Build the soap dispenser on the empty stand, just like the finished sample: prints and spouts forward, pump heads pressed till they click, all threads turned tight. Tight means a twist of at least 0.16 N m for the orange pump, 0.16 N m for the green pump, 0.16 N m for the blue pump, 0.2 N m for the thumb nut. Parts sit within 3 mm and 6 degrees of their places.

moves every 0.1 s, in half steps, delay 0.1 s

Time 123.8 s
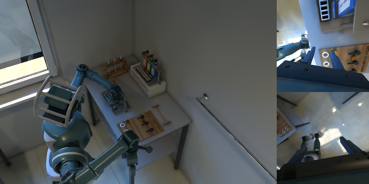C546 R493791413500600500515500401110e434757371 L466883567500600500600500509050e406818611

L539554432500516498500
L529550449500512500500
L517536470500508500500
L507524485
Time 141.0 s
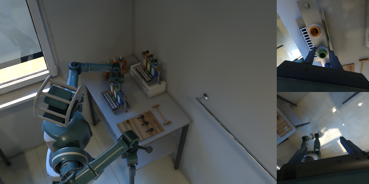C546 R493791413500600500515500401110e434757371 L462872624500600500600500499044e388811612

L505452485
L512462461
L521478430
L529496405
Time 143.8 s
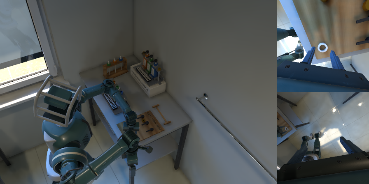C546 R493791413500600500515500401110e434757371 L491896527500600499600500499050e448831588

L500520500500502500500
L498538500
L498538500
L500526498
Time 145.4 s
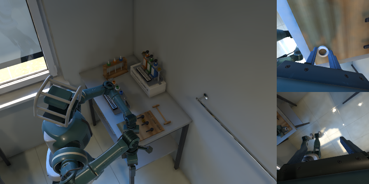C546 R493791413500600500515500401110e434757371 L491904527500600500600500498037e447835587

L494456523502500498500
L487442554
L478438583504500496500
L473438597503500494500
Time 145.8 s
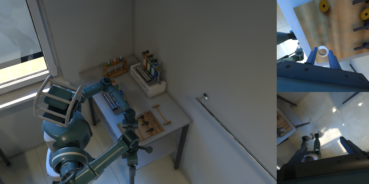C546 R493791413500600501515500401110e434757371 L489894535502600501600498498037e444830592

L474440601503500494500
L474444603504500496500
L474446605504500496500
L472448607505500493500
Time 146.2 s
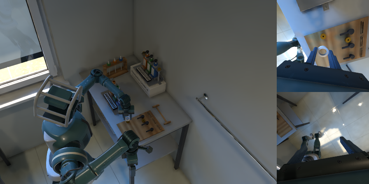C546 R493791413500600501515500401110e434757371 L483881558507600503600493498037e426822605

L472450607505498493500
L472452607503498494500
L473454609503500494500
L473456609505500493500
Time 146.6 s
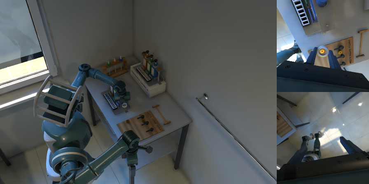C546 R493791413500600501515500401110e434757371 L477870581512599506599488498037e406815612

L473460609505500493500
L474470599503500494500
L478480585504500496500
L486496558504498498500
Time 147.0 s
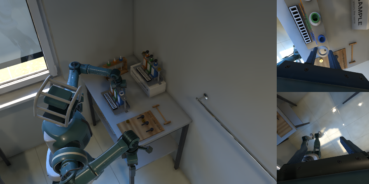C546 R493791413500600501515500401110e434757371 L471862604517598508599483498037e389811612

L493506533
L497510512
L500510502
hold
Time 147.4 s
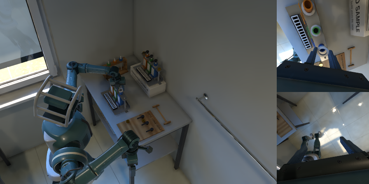C546 R493791413500600501515500401110e434757371 L470863610518598510598482498037e385810612

hold
hold
L500500500
hold
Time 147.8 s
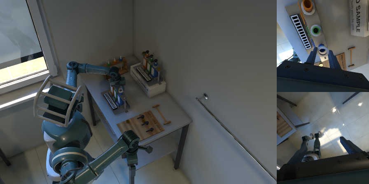C546 R493791413500600500515500401110e434757371 L470864610518598510598482498037e385810612

hold
L500506500500502498500
L500510500
L500510500
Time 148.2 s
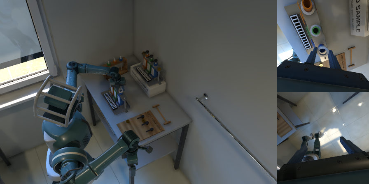C546 R493791413500600500515500401110e434757371 L470865610519598510598482497037e385810612

L500508500
L502506500
L502506502
L502504504
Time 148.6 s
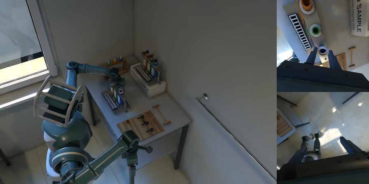C546 R493791413500600500515500401110e434757371 L470866610519598510598482497037e385810612

L502504502
L502504500498500504500
L502506500495500511500
L500506500492500517500
